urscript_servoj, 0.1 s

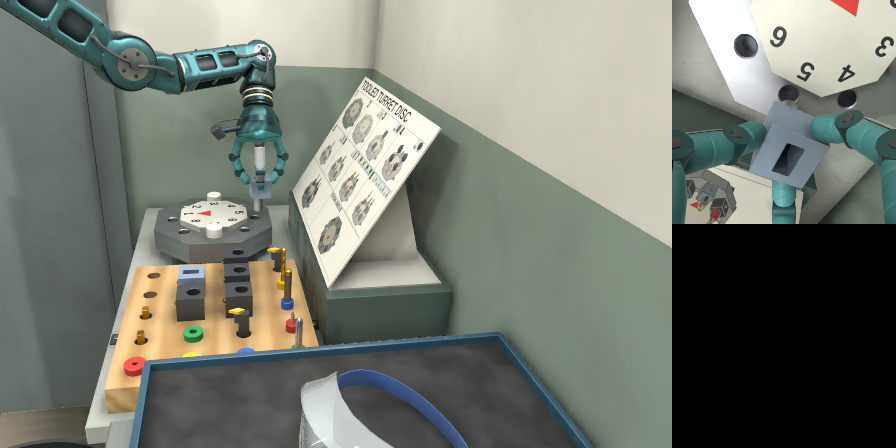R joints -39 45 51 -36 -112 -68, 505 276 997, 2 4 -100, -16 99 3, 38, tips 0 -22 149, 26 15 151, -26 15 151. Torso joints 822. Base. Camera 636 -768 1387, 3 91 -42, 100 0 6
servoj([-0.6876, 0.7843, 0.8837, -0.6227, -1.9496, -1.1884])
rq_move(189)
set_thumb([0.000, -0.022, 0.149])
set_index([0.026, 0.015, 0.151])
set_middle([-0.026, 0.015, 0.151])
set_torso([0.822])
set_base([0.000, 0.000, 0.0000])

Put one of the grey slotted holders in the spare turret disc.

servoj([-0.6900, 0.7815, 0.8592, -0.6187, -1.9458, -1.1740])
rq_move(214)
set_thumb([0.000, -0.005, 0.140])
set_index([-0.011, 0.000, 0.128])
set_middle([0.012, -0.003, 0.126])
